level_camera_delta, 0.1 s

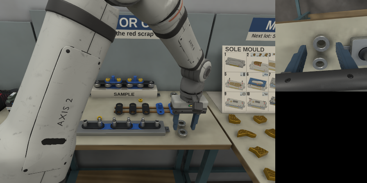R 177 413 472, 0 100 0, -100 0 -3, 54. Camera 457, 1 50 87, 100 -2 0

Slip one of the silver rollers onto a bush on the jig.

R500506500
